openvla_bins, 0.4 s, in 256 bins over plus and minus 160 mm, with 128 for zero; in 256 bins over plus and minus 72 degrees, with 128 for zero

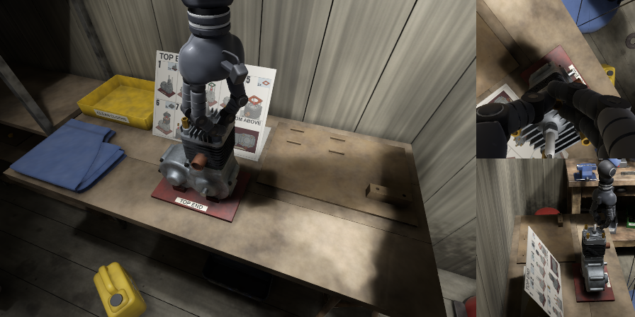R -42 -69 477, -1 68 74, -85 38 -36, 0, tips 0 -11 175, 15 -1 173, -15 14 178. Base. Camera 606, 0 -68 -74

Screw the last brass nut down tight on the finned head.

124 129 127 128 177 181 0 128 128 128 128 128 128 128 127 128 128 128 128
